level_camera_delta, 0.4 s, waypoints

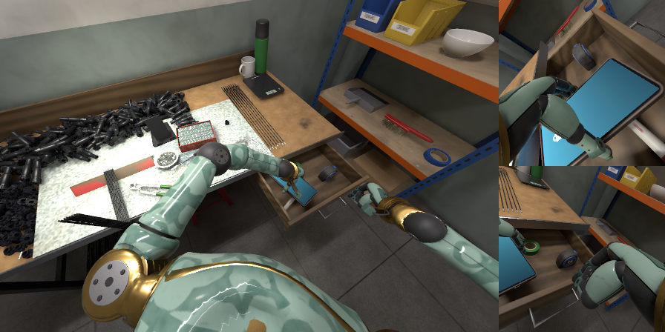R 317 486 211, -30 93 22, 45 -7 89, 0, tips 18 37 68, 14 41 104, 5 36 62. L 169 582 307, -3 100 -4, -75 -5 -66, 81, tips 14 14 102, 17 -89 104, 3 -81 106. Camera 656, 0 83 56, 100 0 0

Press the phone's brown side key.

R516531482518484476500t500500500i500499500m500500500 L475531535500500500490t499491502i499513503m501508500
